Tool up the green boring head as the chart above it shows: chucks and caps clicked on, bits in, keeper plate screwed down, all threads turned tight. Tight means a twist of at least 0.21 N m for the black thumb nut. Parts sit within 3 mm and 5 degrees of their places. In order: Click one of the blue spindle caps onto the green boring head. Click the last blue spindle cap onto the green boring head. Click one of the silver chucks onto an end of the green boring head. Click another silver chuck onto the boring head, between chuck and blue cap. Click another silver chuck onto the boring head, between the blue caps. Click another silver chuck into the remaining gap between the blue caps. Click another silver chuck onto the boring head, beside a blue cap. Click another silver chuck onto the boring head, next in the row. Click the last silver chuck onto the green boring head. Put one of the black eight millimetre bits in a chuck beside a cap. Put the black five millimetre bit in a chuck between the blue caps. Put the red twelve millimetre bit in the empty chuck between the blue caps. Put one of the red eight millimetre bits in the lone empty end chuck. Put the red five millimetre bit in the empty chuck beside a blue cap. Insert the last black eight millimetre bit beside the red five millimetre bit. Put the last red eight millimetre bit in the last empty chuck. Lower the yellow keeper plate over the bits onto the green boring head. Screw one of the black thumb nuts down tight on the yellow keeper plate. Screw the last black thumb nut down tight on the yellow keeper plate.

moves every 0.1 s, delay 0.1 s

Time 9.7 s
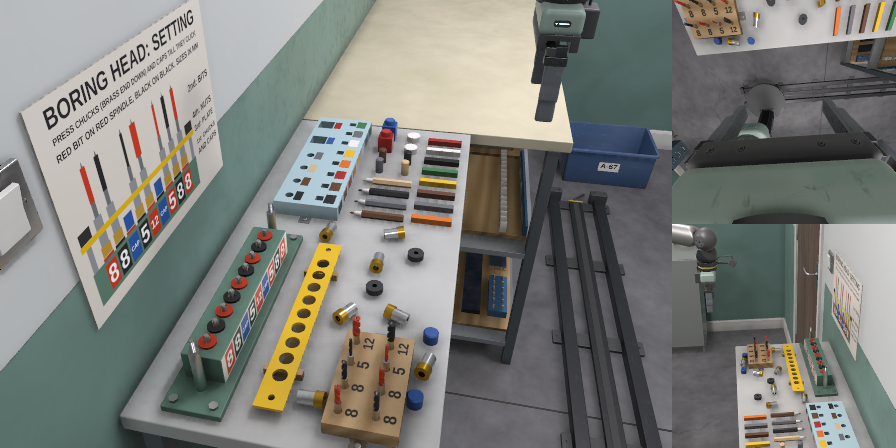C535 R567577434500600500521500598110e633522373

hold
B500495500
B500482500
B500466500
B500454500
B500451499
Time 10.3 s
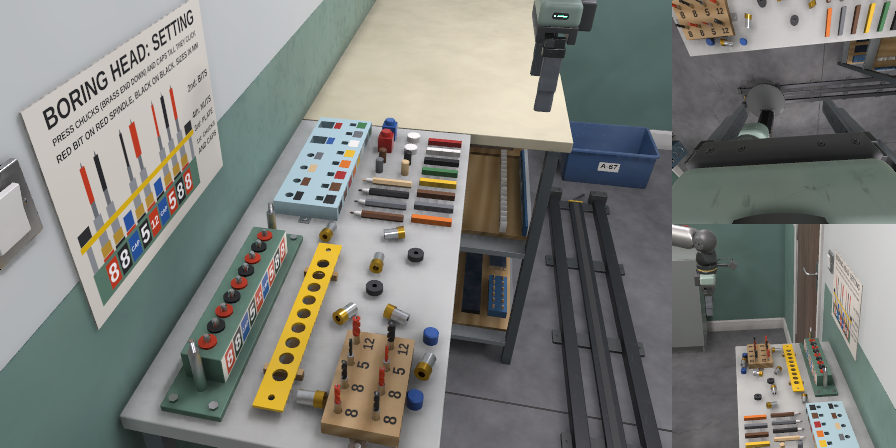C535 R569577444500600500521500598110e635522380

B500455499
B500466500
B500482500
hold
hold
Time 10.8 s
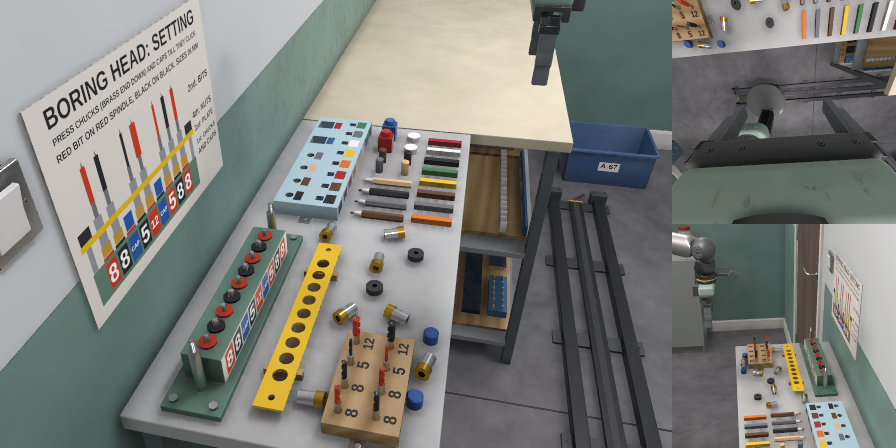C535 R573577462500600500521500598110e639522400

hold
hold
hold
hold
R499502499499500501500
R497505496498501503500
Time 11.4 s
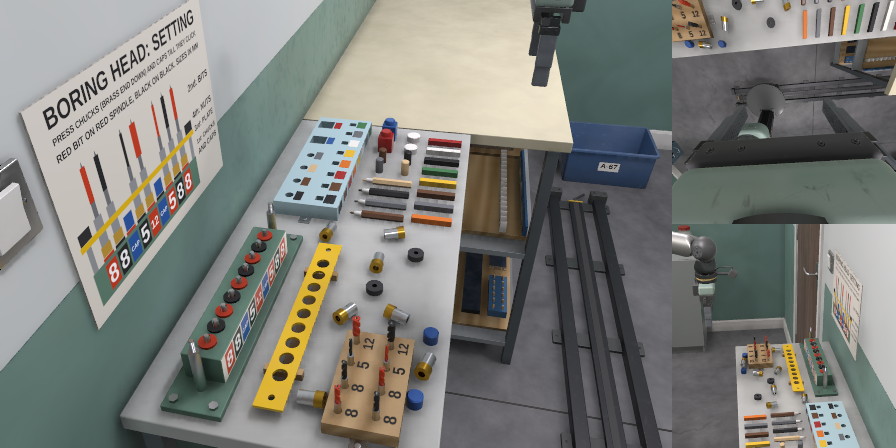C535 R573577461500600500521500598110e639522400

R494512491497502506500
R490519485496502509500
R487525481495503511500
R485528478494503513460
R485529477494503514460
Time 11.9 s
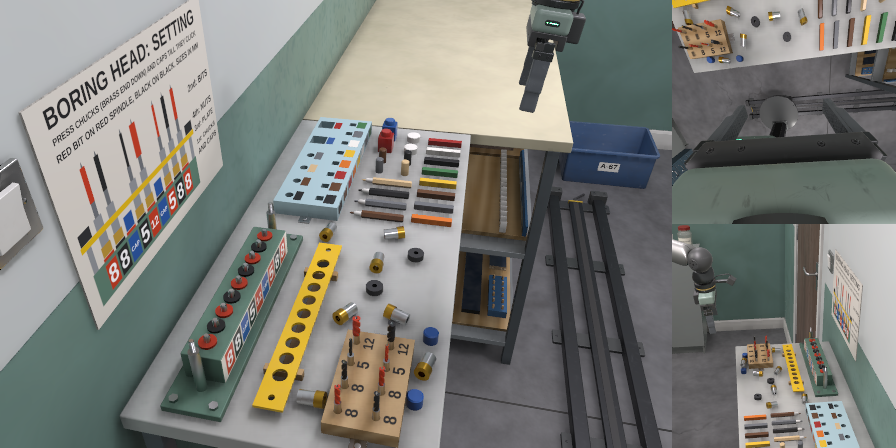C535 R568587454485599492525511596110e642521397

R485529478494504514460
R485529478495504513460
R485529478496503512467
R485529477497503511500
R484529478499504509500
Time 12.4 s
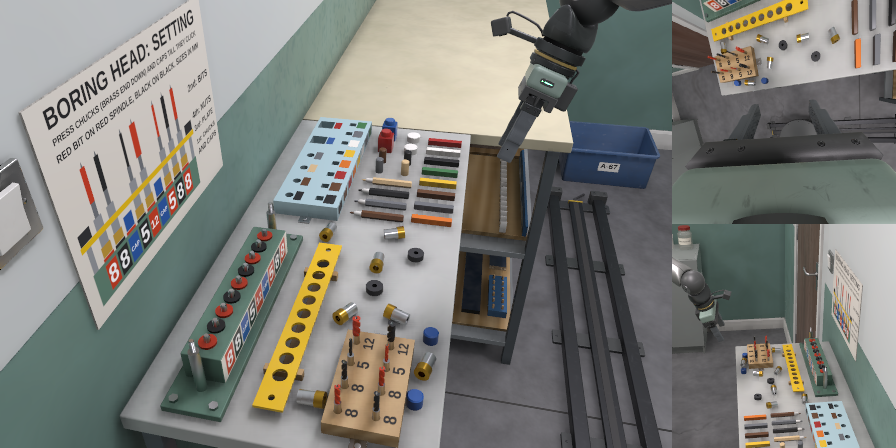C535 R560603441460591485526527593070e646520393

R484529478502505508500
R485529477505505507500
R485529478507505505500
R485529478509506504500
R485529478510507504500
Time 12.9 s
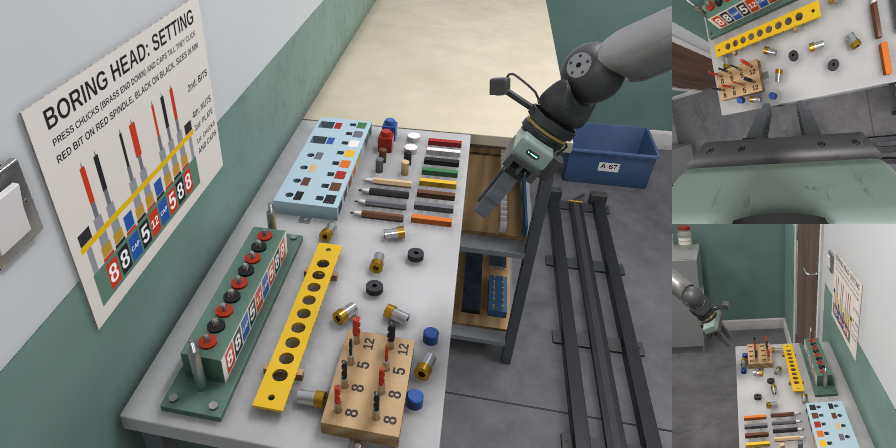C535 R551619429448585496531523592037e646520391

R487527480511506503500
R491519486508504502500
R494511492505503502500
R496507495503502501500
R496506496502501501500
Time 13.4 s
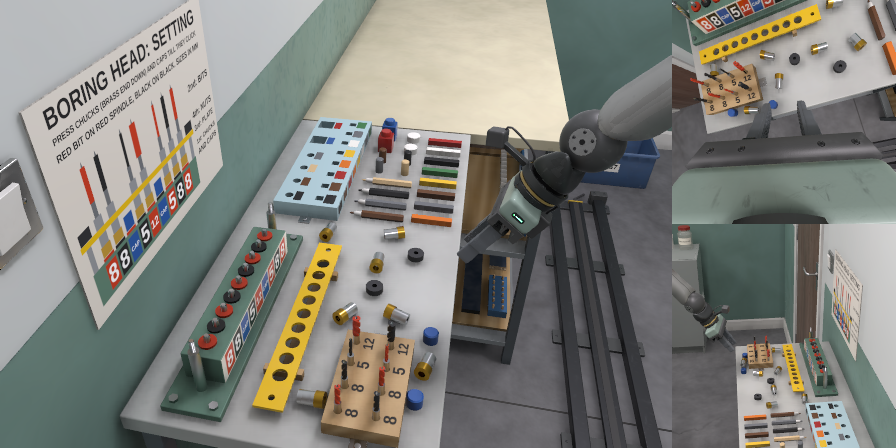C535 R546630421445582513539512592037e641520391

R497506496502501501500
R497507495503502501500
R496508494503502500500
R497507494503501500500
R496507494503501501500
